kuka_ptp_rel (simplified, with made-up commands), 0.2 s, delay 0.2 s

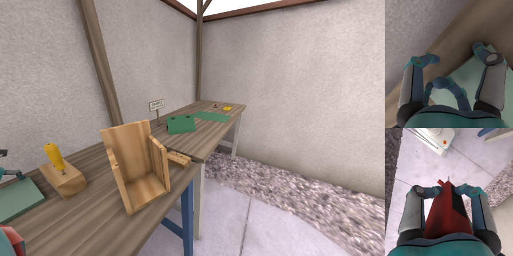R joints 77 61 -69 131 -87 87 -84, 328 -190 1171, -1 2 -100, 99 -17 -1, 34, tips 0 -25 122, 22 0 122, 0 23 122, -25 0 122. L joints 1 85 -93 57 -3 5 -81, 10 834 866, -3 39 -92, 100 9 0, 110, tips 0 62 123, 32 0 123, 0 -62 123, 17 0 79. Torso joints 643. Base. Head 35 25. Camera 151 53 1270, 74 52 -42, 57 -82 0

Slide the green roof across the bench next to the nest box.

R: GRIP(19.5)
L: PTP_REL {A1 4.19, A2 1.29, A3 -4.82, A4 3.98, A5 -0.18, A6 -1.46, A7 1.55}
L: GRIP(111.6)
L: SET_thumb({thumb_x 0.0, thumb_y 2.8, thumb_z 0.7})
L: SET_middle({middle_x 0.0, middle_y 0.5, middle_z 1.6})
